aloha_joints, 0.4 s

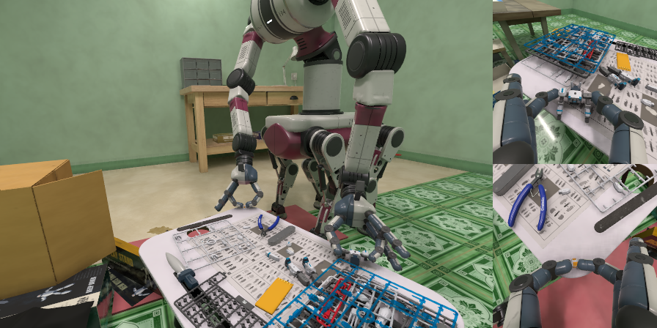R joints 68 -14 71 33 25 14 -58, 500 191 276, 25 51 -83, 90 -44 0, 7, tips 0 -13 129, 23 87 141, 0 11 131, -23 90 140. L joints 52 40 68 56 -26 77 83, 398 550 296, 64 64 -43, 70 -71 -1, 49, tips 0 34 145, 23 -86 142, 0 -32 147, -23 -81 144. Torso joints 13. Camera 788 868 608, -39 -89 -24, -91 41 -3
[0.907, 0.703, 1.189, 0.971, -0.458, 1.340, 1.447, 0.38, 0.000, 0.034, 0.145, 0.023, -0.086, 0.142, 0.000, -0.032, 0.147, -0.023, -0.081, 0.144, 1.191, -0.242, 1.242, 0.582, 0.430, 0.253, -1.012, 0.05, 0.000, -0.013, 0.129, 0.023, 0.087, 0.141, 0.000, 0.011, 0.131, -0.023, 0.090, 0.140, 0.013]

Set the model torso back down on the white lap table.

[0.907, 0.703, 1.188, 0.971, -0.459, 1.340, 1.447, 0.48, 0.000, 0.042, 0.145, 0.023, -0.091, 0.138, 0.000, -0.039, 0.147, -0.023, -0.090, 0.138, 1.191, -0.242, 1.242, 0.582, 0.430, 0.253, -1.012, 0.13, 0.000, -0.018, 0.129, 0.023, 0.092, 0.138, 0.000, 0.017, 0.131, -0.023, 0.094, 0.136, 0.013]
